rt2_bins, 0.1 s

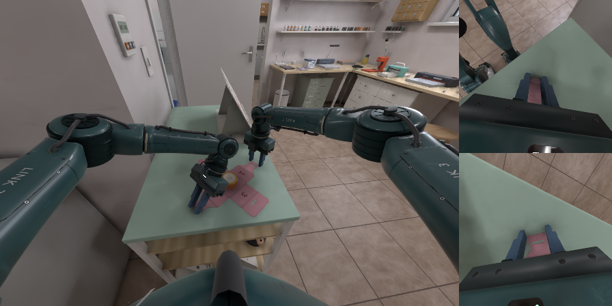R 592 -112 12, 0 0 -100, -71 -70 0, 39. L 376 104 17, -45 44 -78, 71 70 -1, 22. Base. Head 0 39. Camera 115 0 439, 78 0 -63, 0 -100 0

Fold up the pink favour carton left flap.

0 128 128 128 128 128 128 174 129 128 128 137 136 130 181 128 128 128 128 128
